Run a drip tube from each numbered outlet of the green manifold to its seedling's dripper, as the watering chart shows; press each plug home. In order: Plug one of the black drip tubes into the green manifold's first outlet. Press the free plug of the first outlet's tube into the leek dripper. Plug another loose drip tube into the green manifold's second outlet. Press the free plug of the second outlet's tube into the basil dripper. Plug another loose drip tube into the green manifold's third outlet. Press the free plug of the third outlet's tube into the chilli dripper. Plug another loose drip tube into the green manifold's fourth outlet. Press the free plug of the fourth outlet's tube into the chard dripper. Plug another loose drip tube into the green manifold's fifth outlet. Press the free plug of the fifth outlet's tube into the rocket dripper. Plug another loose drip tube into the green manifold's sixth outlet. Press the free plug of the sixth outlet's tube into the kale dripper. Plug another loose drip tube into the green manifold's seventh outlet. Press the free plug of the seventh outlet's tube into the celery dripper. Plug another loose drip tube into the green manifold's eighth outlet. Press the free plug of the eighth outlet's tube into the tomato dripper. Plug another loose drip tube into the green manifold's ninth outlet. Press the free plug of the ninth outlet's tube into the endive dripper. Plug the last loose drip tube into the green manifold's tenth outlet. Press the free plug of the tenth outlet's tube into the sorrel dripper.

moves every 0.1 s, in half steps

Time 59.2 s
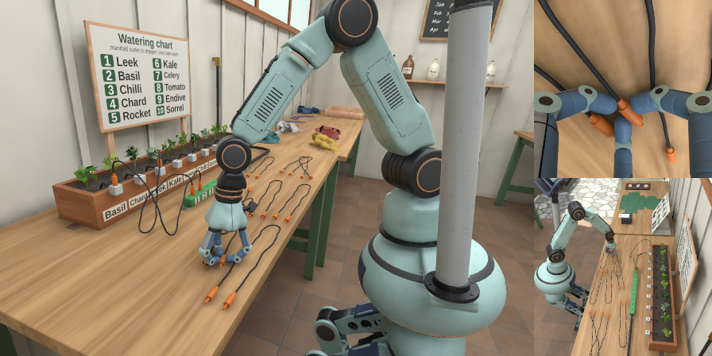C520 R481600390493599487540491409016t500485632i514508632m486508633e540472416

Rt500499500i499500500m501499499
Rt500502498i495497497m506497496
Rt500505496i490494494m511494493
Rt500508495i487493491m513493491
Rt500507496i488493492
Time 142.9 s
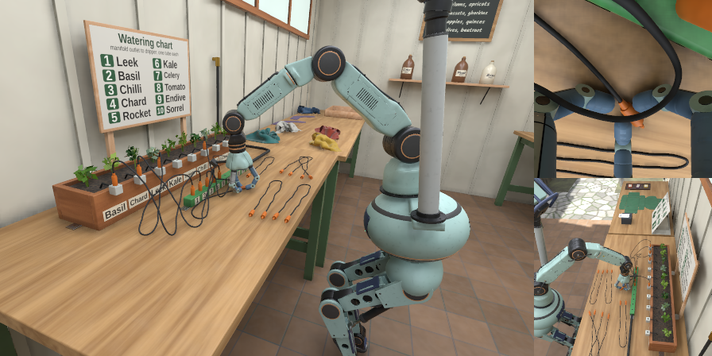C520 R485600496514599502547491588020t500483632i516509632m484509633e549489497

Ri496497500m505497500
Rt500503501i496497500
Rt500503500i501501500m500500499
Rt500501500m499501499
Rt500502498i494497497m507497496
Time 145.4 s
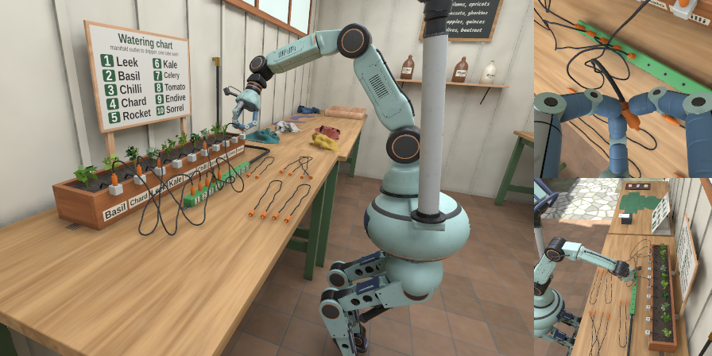C520 R476547522466581452534559574007t500490630i512508632m490499631e573471515

R463478614465504555500
R458492615470506561500
R459506613475510566500
R458528609479514565500
R457548603484518562500
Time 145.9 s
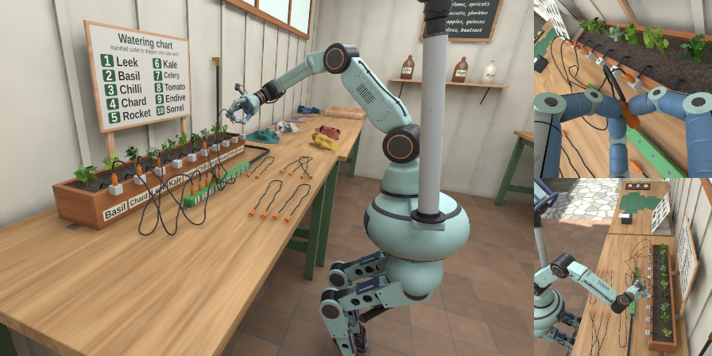C520 R464544552429536439496584554007t500490630i512508632m490499631e567485535

R460570575488516547500
R470580544489512528500
R481566520492508515500
R490544506
R496522499498502501500
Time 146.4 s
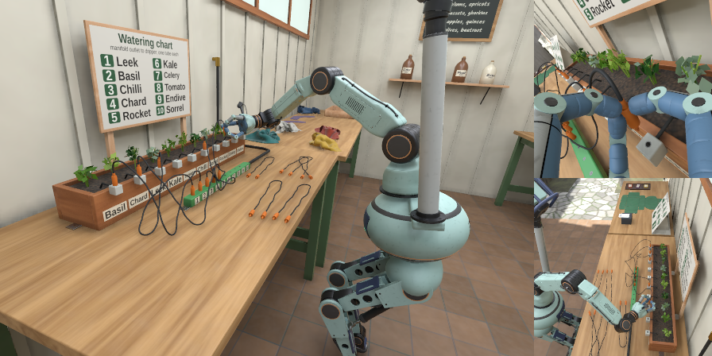C520 R457559564418512445480585549007t500490630i512508632m490499631e560503546

hold
hold
hold
hold
hold
R505506503500500502500
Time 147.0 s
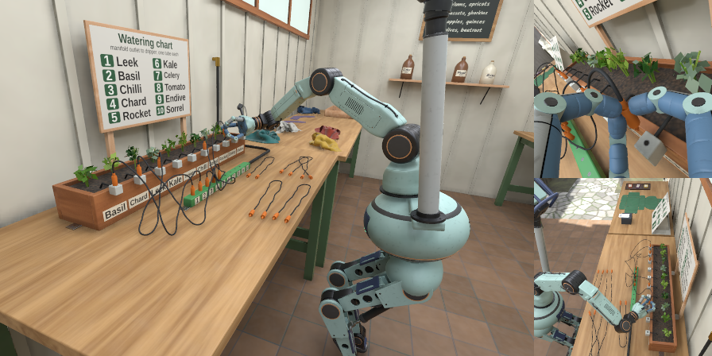C520 R457560564417511445479585549007t500490630i512508632m490499631e560503546

R508510508500500506500
R510512511500498506500
R510512509500498506500
R505512503
R500510498
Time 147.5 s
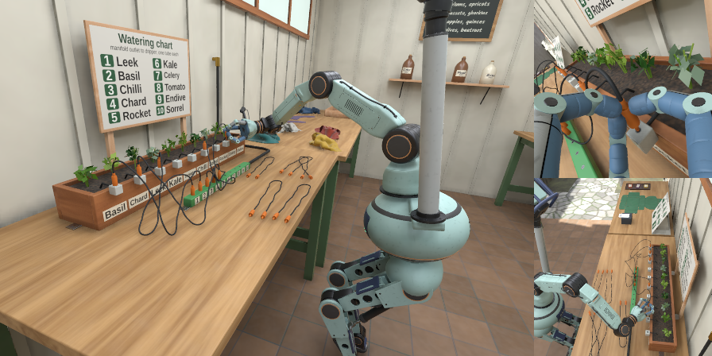C520 R459563565417508444475584549007t500490630i512508632m490499631e560506549

R497508495
R497508495
R499510498t500506497i487490491m513500493
R500512500
R500518502
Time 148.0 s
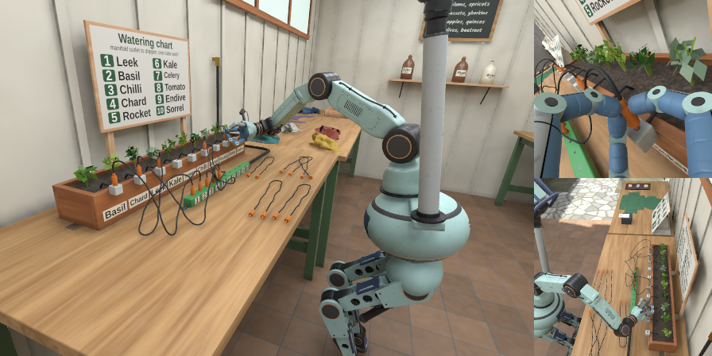C520 R459565565417508444475584549006t500490631i512507632m491499631e559508549

R500524502
R500528502
R500532500
hold
R498520501
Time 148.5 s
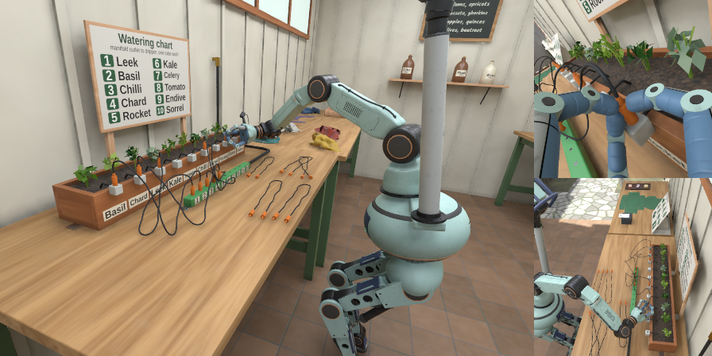C520 R459568565417507444474583549008t500487632i513504632m491496631e558510549

hold
hold
R500512502t500505497i492497496m506500496
R500506500t500501500i499500500m500501500
R500504500t500498500i502501500m498501500
R502500500500500500500t500496500i503502500m496503500
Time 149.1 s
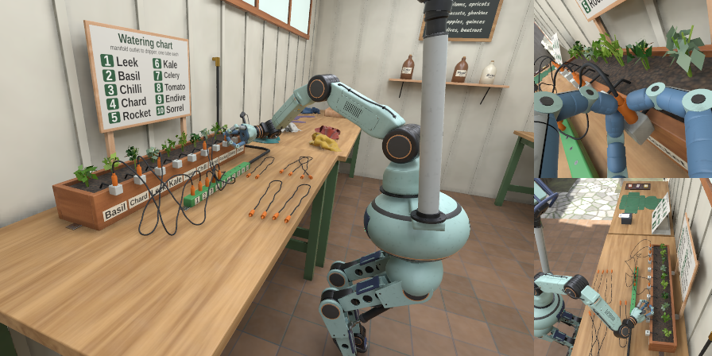C520 R459568565417508445475584549011t500485632i515504633m490497632e559509549

R503496503t500495500i503502500m496503500
R508490508i503502500m497502500
R519484515t500499500i500502499m495506500
R528480521i499502500m497508501
R542474529507504498500i498502500m498508501
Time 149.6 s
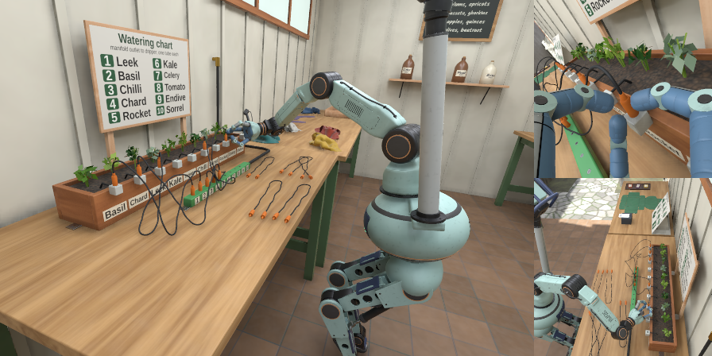C520 R464565569417508445476583549019t500482632i517508632m484505632e561507550

R557464535519506499500
R567448538539502500500t500500501m500503501
R567436538557496502500
R552438515567486505500m500501500
R535452482569476503500
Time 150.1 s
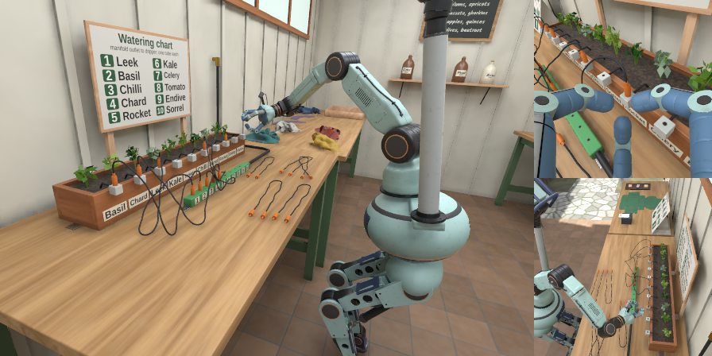C520 R480551576418530451471552580020t500482633i516508632m484509633e573489546

R524474444568466501500
R522490415564460500500
R520502396558454498500
R520508388556448500500
R520512388551444501500
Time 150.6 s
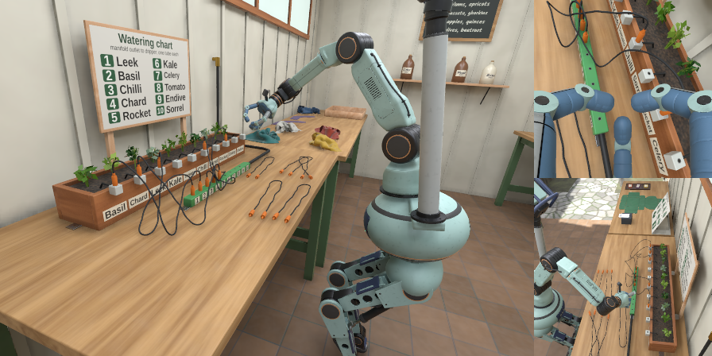C520 R486551550438558447437504577020t500482633i516508632m484509632e578474529

R518514387549442502500
R516516387546438505500
R516518387542436506500
R516520388539434508500
R515520390535434509500
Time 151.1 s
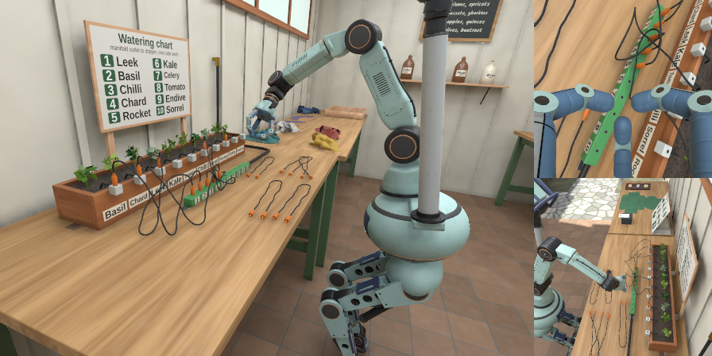C520 R491556520465577447406475525020t500482633i516508632m484509632e580467515

R515520390532432512500
R516520395530432514500
R515522399528432513500
R513524398528432513500
R513526400525432515500
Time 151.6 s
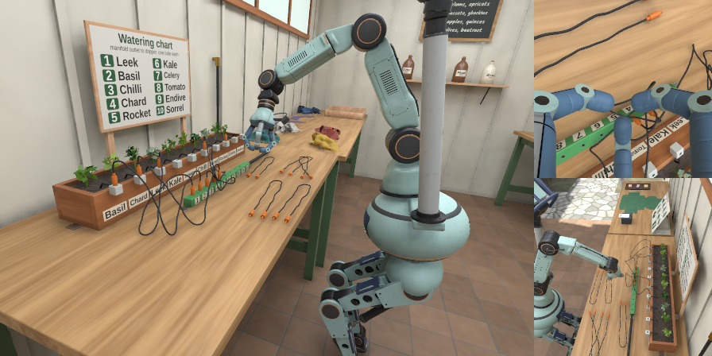C520 R496563491486588455417465457020t500482633i516508632m484509632e580465505

R515526401523430514500
R514528404521428516500
R513532406519428515500
R513536406517428515500
R512540410517430515500
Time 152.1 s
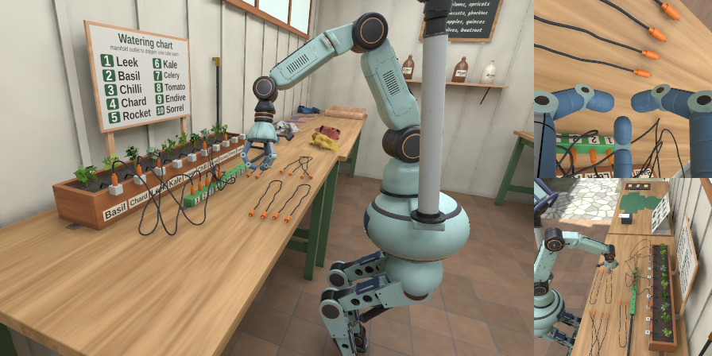C520 R500572466500595468469470410020t500482633i516508632m484509632e576466496

R512546412515428514500
R513554417515430512500
R511562433515438508500
R507564448511448505500
R504552470508466502500
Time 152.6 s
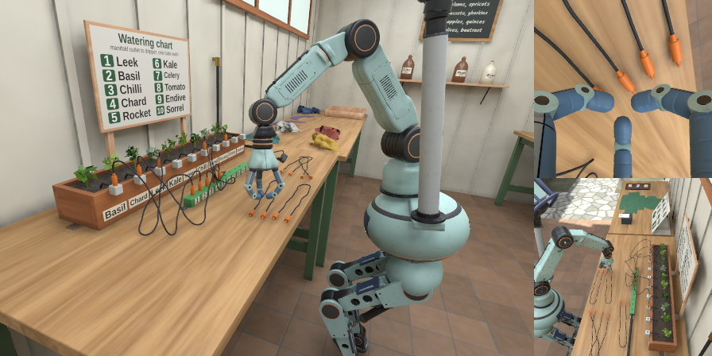C520 R503588448506598483526482405020t500482633i516508632m484509632e566473485

R501534488504484501500
R500518498502494500500
hold
R500500500
hold
R500502500t500496500i504503500m496503500
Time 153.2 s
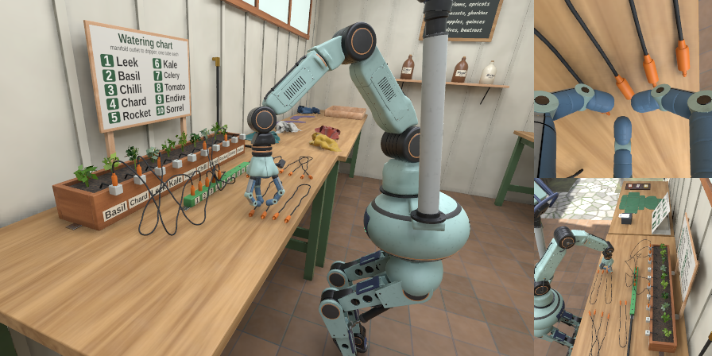C520 R504591447507599484530483406020t500482633i516509632m484509632e563475483

R501518502
R505534503500502500500m497502500
R504540501
R504540499500502500500
R502526500
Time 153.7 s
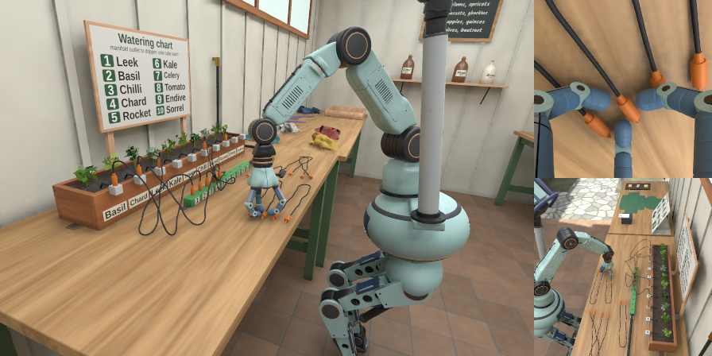C520 R504600447507599484529483406028t500478632i519511632m481511632e560478482

hold
hold
Rt500498501
Rt500505501i497498501m504497500
hold
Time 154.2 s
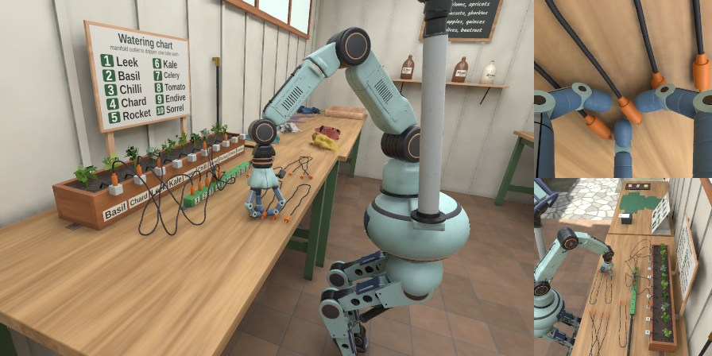C520 R504600447507599484529483406023t500481632i517510632m482510633e559478482

Ri497498501m504498500
Rt500503500i497497501m504498500
Rt500503500i497497500m504498500
R500504498t500504500i496497500m504498500
Rt500504500i501500500m501500500
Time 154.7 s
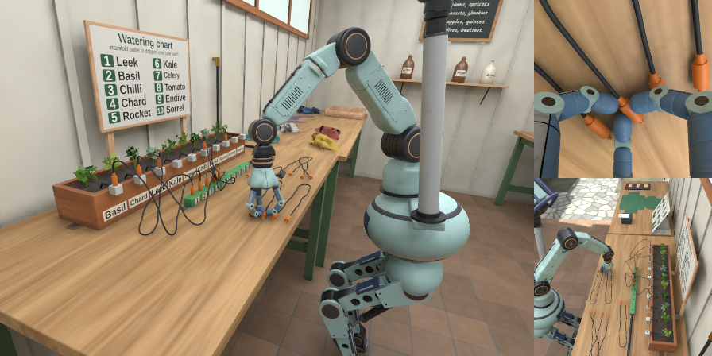C520 R505600447507598484529483406013t500487633i514508632m487507633e559478482

Rt500504500
Rt500505500
Rt500505500
Rt500503500
Rt500502498i496497498m505497497
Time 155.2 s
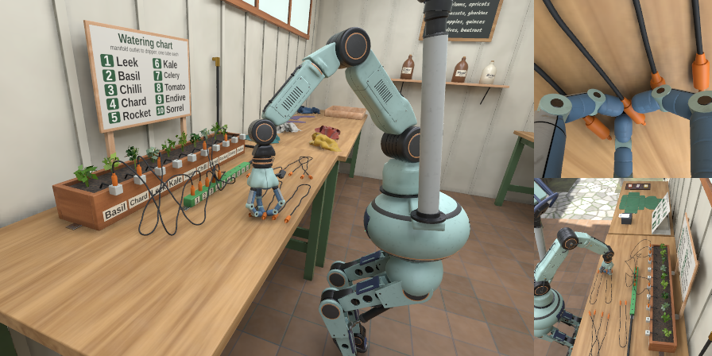C520 R504600447507598484529483406011t500492633i515509632m487508633e559478482

Rt500505494i491494494m510494493
Rt500508493i488492492m512493491
Rt500507495
Rt500506496m509499495
hold
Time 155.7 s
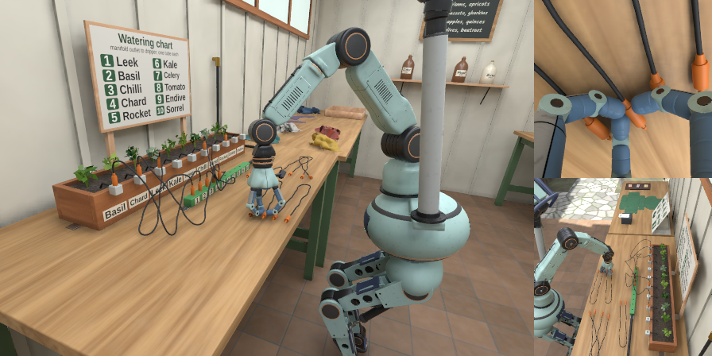C520 R505600447507598484529483406006t500494631i514509631m491502630e559478482

hold
R500490500498508501500m509500495
R500474502494518500500
R499452506490534498500t500504497i490492493m507502496
R495434513485550494500t500503498i492492495m506503498
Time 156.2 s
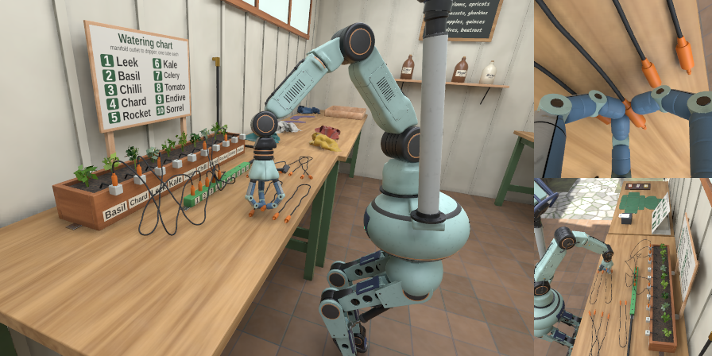C520 R504592448505597478510477403006t500494631i514509631m491503630e563475484

R491430520482562489500i492492494m506504498
R489434528479568486500m507503497
R485442533477572484500t500505496i490494494m508498495
R483452535476572480500t500506496i488493493m509497494
R482460537475570477500t500507495i487492492m510496493
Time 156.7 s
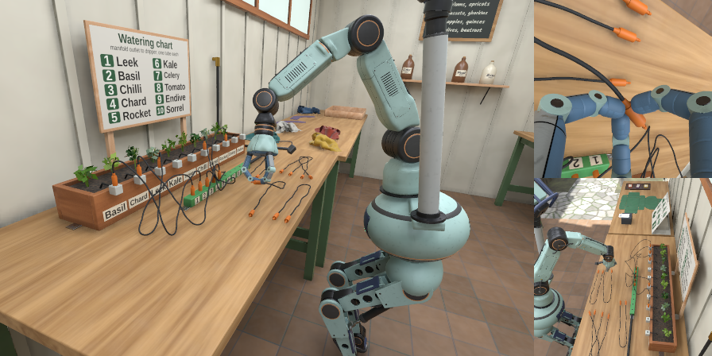C520 R500576456497591458447463424006t500494631i514509632m491502631e571468493

R479466540473570477500
R481470543473568475500
R480474545472566472500
R478480546472566472500
R478484546470564472500
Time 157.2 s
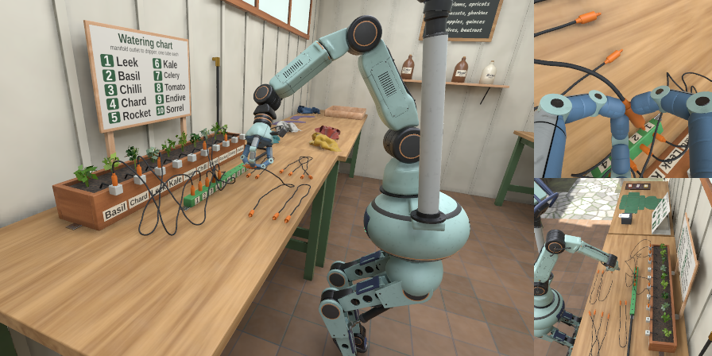C520 R494569467486579440406470483006t500494631i514509632m491502631e574467500

R478486546468564471500
R478488548466564471500
R477490550464562470500
R477492552462560472500
R474494553460560471500
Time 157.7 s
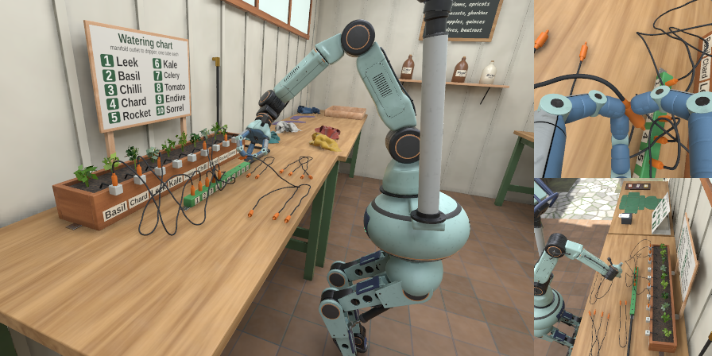C520 R487565481467563430410503544005t500494631i514509632m491502631e573469507

R475496551458556471500
R475498551456556470500m511498493
R475500551454556470500
R475504551452554471500
R473508551452552471500
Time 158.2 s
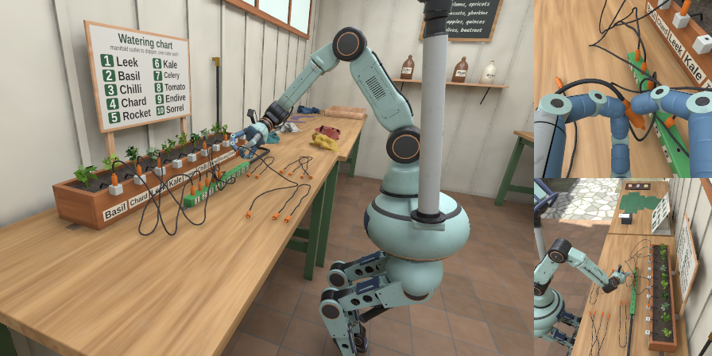C520 R479565495446544429449550570005t500494631i514509632m491502631e569473514

R471512550449550473500
R471518550447548474500
R470530552443548473500
R469540550445544474500
R469556540451538475500
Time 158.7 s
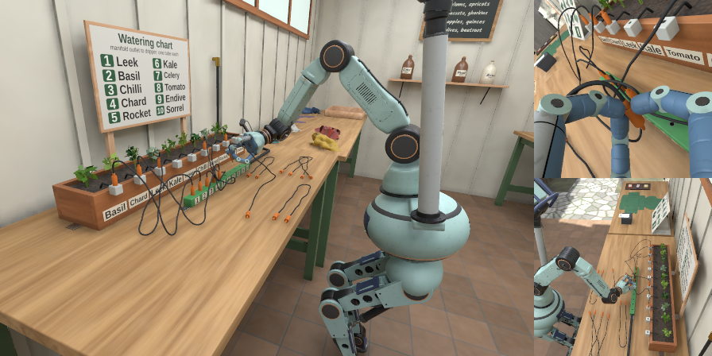C520 R470572509426527438494589546005t500494631i514509632m491502631e562482522

R474566529460530479500
R482558516472518487500
R488538505487508493500
R489520501t500506496i490492493m509499494
R485508502t500505497i492493495m507500496
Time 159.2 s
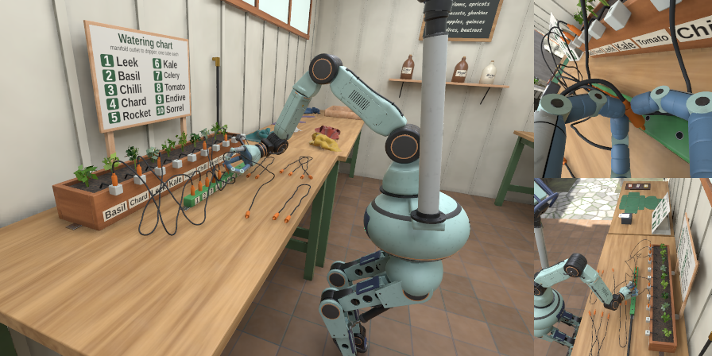C520 R466583512422524442507595530005t500494631i514509632m491502631e554492526

R476502504
R472502505500502500500
R467504506499502496500
R467504506498500493500
R470508503496500493500
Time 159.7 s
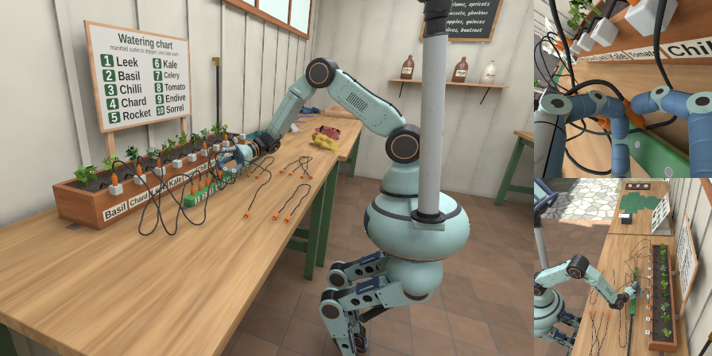C520 R458584514422525442510595528006t500494632i514509632m491502631e552496526

R475512500498500493500
R486508498499500496500
Ri490493494m508499495
R508488500502502507500
R517474496507502514500
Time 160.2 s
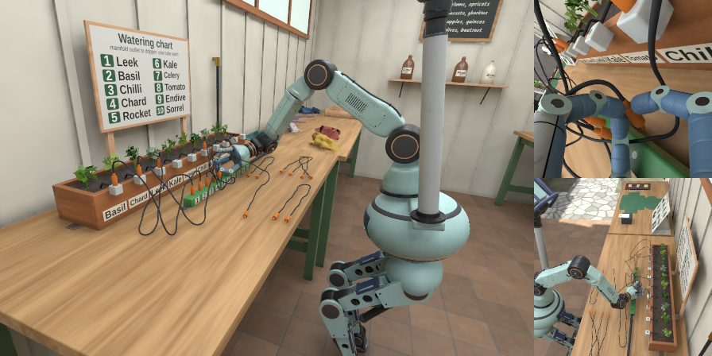C520 R456584513422525443510595529005t500494632i514509632m491502631e551497526

R529470493510500525500
R535478490514498534500
R531490491517498531500t500507495i489493493m509498494
R522500493517498521500i488492492m510498493
R511502497512498511500t500508494i487491491m511497492
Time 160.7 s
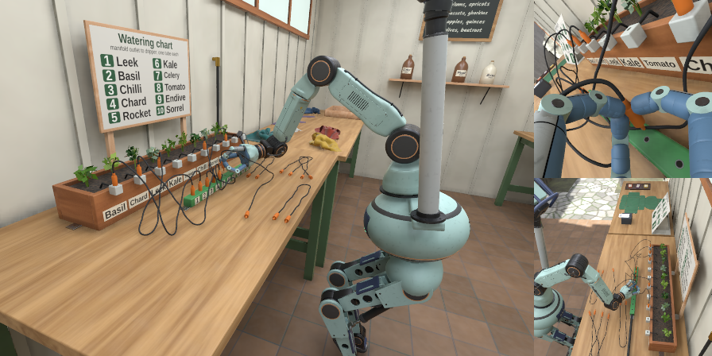C520 R464580511418514445488590542005t500494632i514510632m491502631e553494526

Rt500507496i489492493m509498494
Rt500505496i491493494m508499495
hold
hold
hold
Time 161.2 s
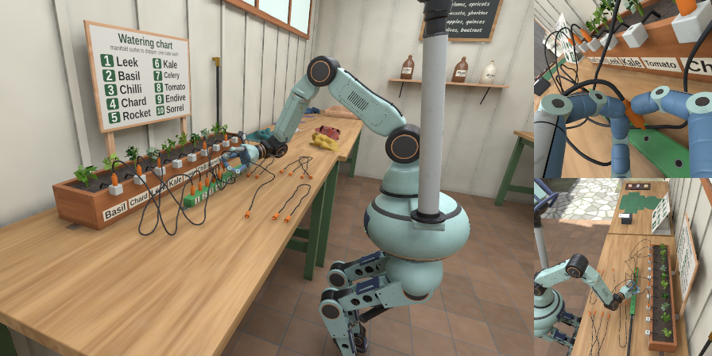C520 R464580511418514444487590542005t500494632i514509632m491502631e553494526

R509502498508500508500
R517504496515498514500
R513504497512498511500
hold
hold
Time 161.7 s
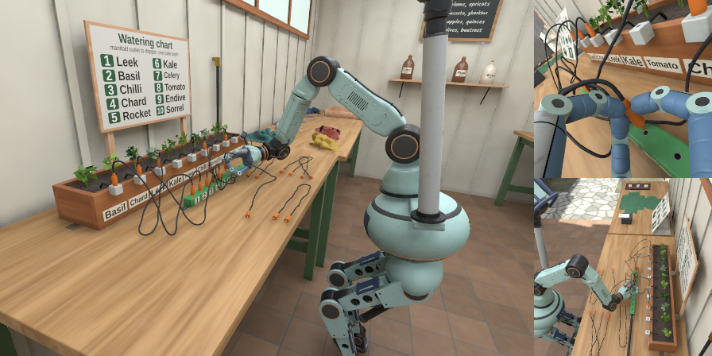C520 R466580511418512445480585549005t500494632i514509632m491502631e553495526

hold
hold
hold
R500502498498500500500
R500506498
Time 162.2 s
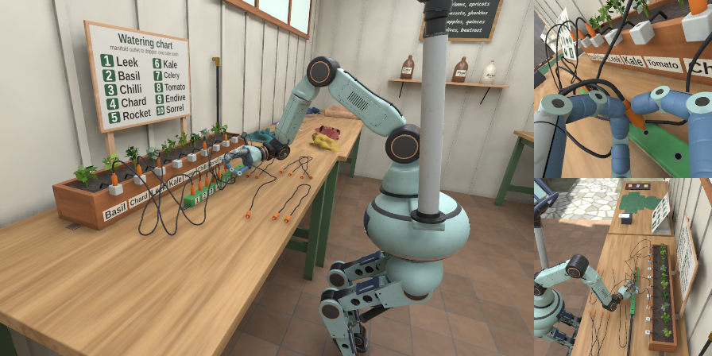C520 R466581511418512445480585548005t500494632i514509632m491502631e553495526

R499508498498500500500
R499508498
R499510498499500498500
R499510498
R497510495
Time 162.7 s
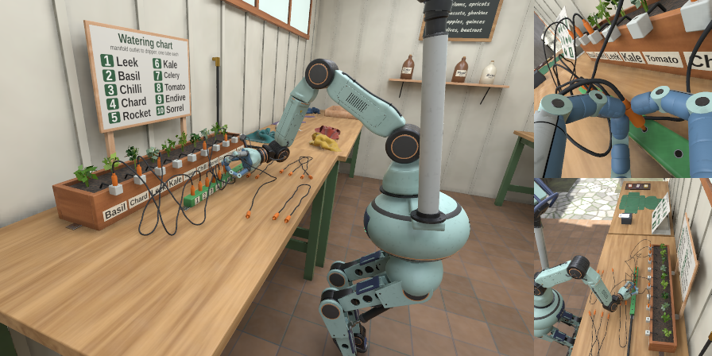C520 R466583510418512445481586547005t500494632i514509632m491502631e551497527

R497508495
R499508498
R500506500
hold
Rt500507495i489493493m509498494
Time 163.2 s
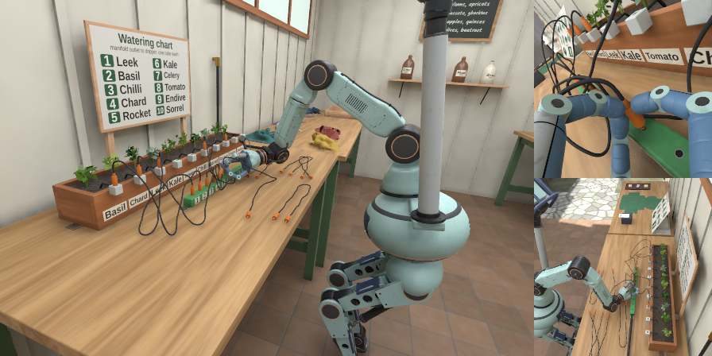C520 R465584510418512444481586547005t500494632i514509632m491502631e551498527

Ri488492492m510498493
R500502500t500508494i487492491m511497492
R500504500
R500508500
R502512500
R502518500
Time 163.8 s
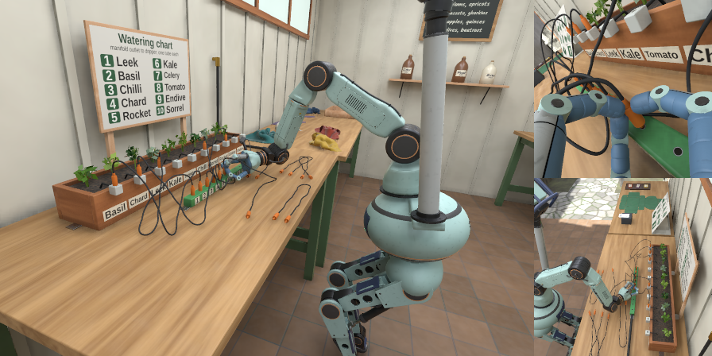C520 R465585510418512444480586547005t500493632i514508632m491501631e550499527

R500522500
R500528500
R500532500i486494491
Rt500512492
hold
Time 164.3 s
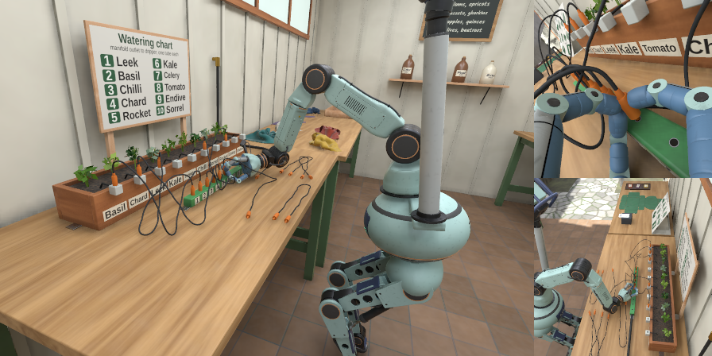C520 R466588510418512444480586547008t500490633i518503632m492499630e549501528

hold
R498506501
R498498501
R499496504
R502500507
R501506504
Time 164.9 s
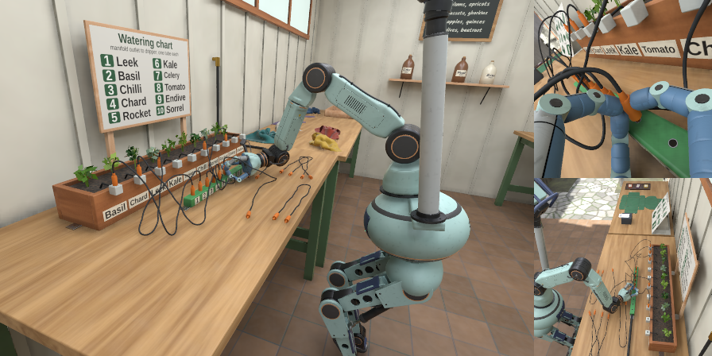C520 R466587510418512445481586547007t500492633i517506633m492501631e550500528

R501512502
R500516500
R500518500
R500518500
hold
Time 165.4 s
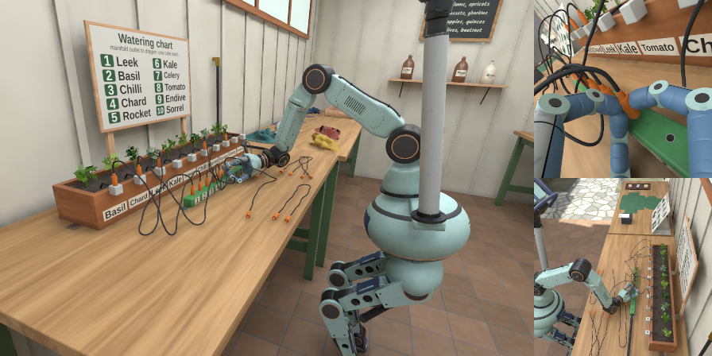C520 R467588510418512444480586547007t500491633i517505633m492500630e549501528

hold
hold
hold
R496516501
R496518501
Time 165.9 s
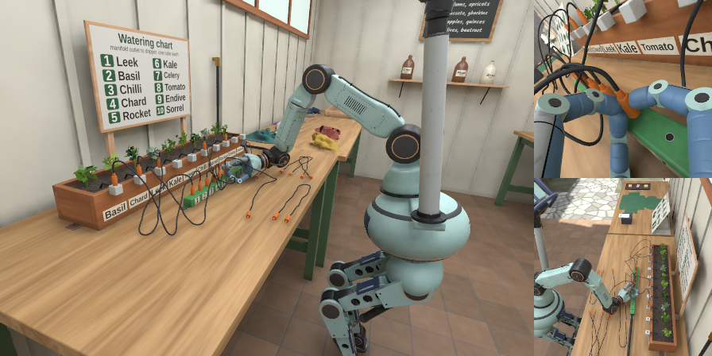C520 R467589510418512444480586547008t500490633i517504633m492499630e549501528

R498520500
R498520500
hold
hold
R498508500t500510493i486495492m507499494
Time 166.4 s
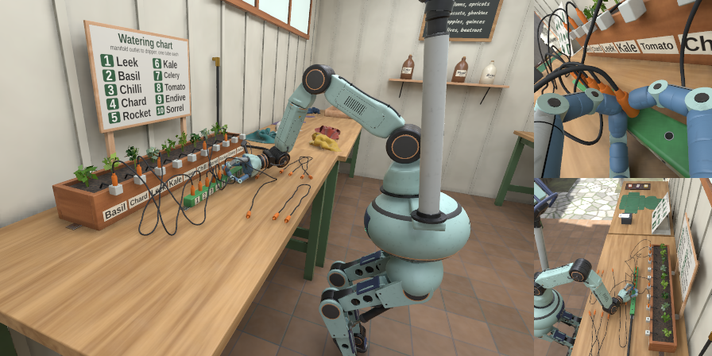C520 R467589511418512445481586547008t500490633i517504633m492499631e549501528

R500498500t500503496i491498496m500503498
R500496500t500493499i498502499m493507501
R500496500t500490499i500504500m491509502
R498492500t500490500m490509503
R496490501i500504500m491509503
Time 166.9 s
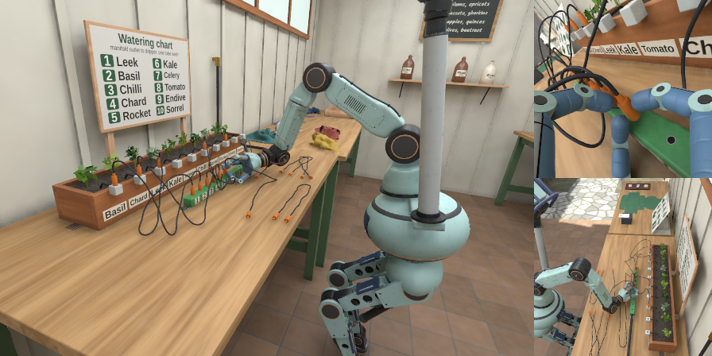C520 R466587511418512445481586547021t500480633i517508633m484506631e550500528

R493486502t500499500i500502500m493509503
R493486502498502500500m496508502
R494490500
Rm501504501
Rm502503501
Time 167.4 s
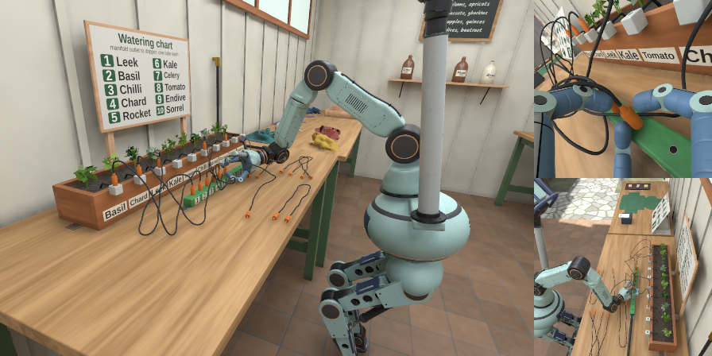C520 R465585511417512445482587546026t500481632i517510633m479512633e551498527

Rm504502501
hold
Rt500500501m505501500
Rt500504500i496497500m506498499
Rt500504500m506497499
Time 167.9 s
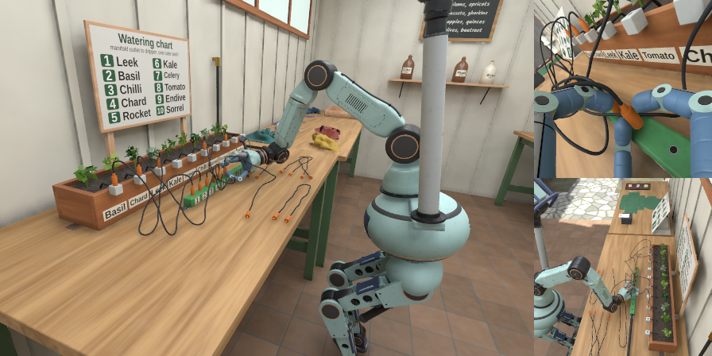C520 R465585511417512445482587546020t500483633i515509633m483510633e551498527

Rt500504500i496497500m505497499
Rt500504500i495498500m500500499
Ri499500500
Rt500504500
Rt500504500
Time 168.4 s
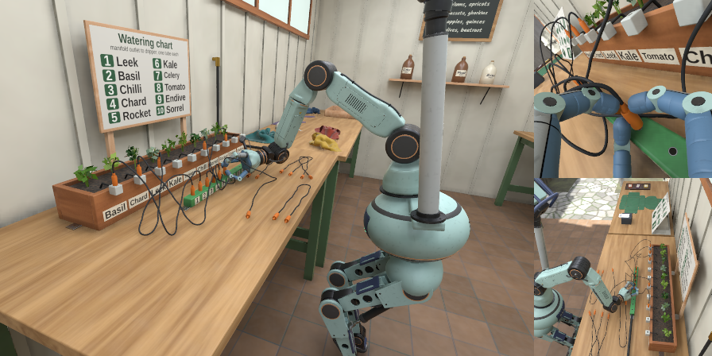C520 R465585511417512445482587546014t500488633i513507633m483509632e551498527

Rt500505500
Rt500502500
R500502500t500504497i493496496m506497497
Rt500508494i487493491m512494493
Rt500511491i484491487m516492489
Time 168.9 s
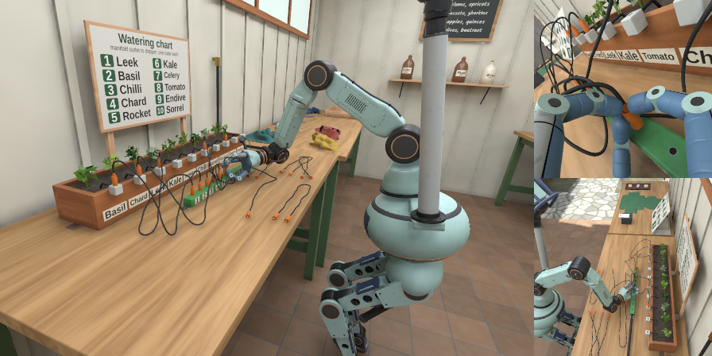C520 R465585511417512445482587547008t500492631i512507633m487505631e551498527

Ri484491488m514494491
Rt500508494
Rt500508495i483490488
hold
hold
R500510500
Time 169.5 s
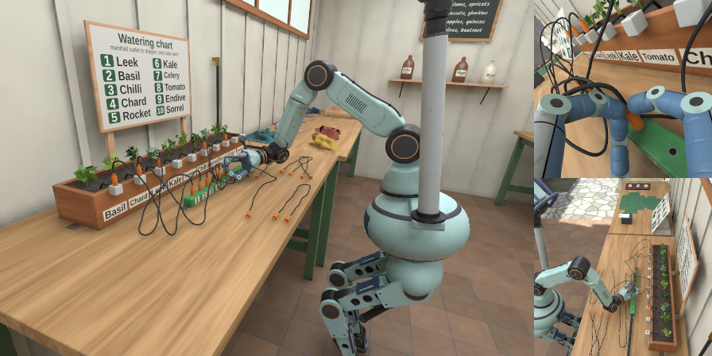C520 R465584511417512445482586547004t500494630i512506633m490501628e551498527

R500516500
R500522500
R500528498
R500530498
R500528500
